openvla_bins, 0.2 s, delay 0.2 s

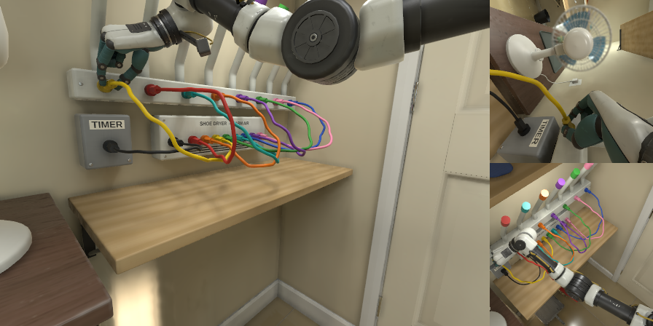R -276 -169 483, -60 69 41, -59 -3 -81, 3, tips 19 35 124, 17 60 126, 7 45 62, -10 43 56, -22 42 50. Base. Camera 979, 3 -98 -20

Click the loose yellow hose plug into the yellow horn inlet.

127 128 129 132 124 131 0 128 128 128 128 128 128 128 128 128 128 128 128 128 128 128 128 128 128
